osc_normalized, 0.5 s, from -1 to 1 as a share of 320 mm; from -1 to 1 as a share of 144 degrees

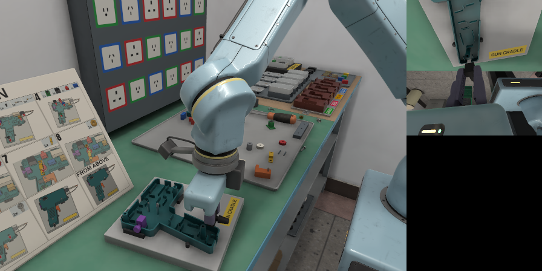R 384 350 85, 0 -1 -100, 24 -97 1, 16. Base. Camera 200 674 414, 48 -75 -46, -84 -55 1

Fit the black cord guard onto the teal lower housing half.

[-0.006, 0.015, -0.023, 0.002, 0.002, 0.000, 0.72, 0.000, 0.000, 0.000]
